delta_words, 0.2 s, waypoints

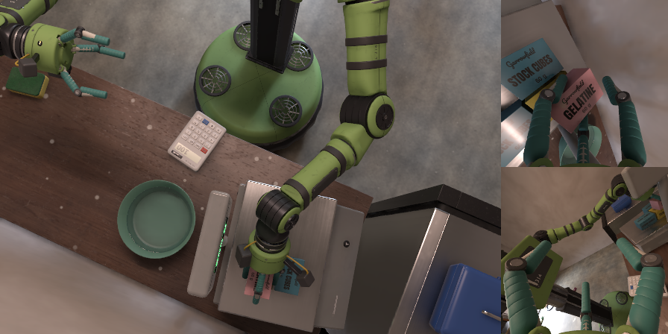R -252 747 311, 97 7 -22, -23 17 -96, 102. L 17 955 -103, -14 75 -65, -16 -66 -73, 62. Camera 1153, 0 99 16, 100 0 0

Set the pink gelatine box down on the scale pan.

R open 1 L up 8 tipaway 0 close 1
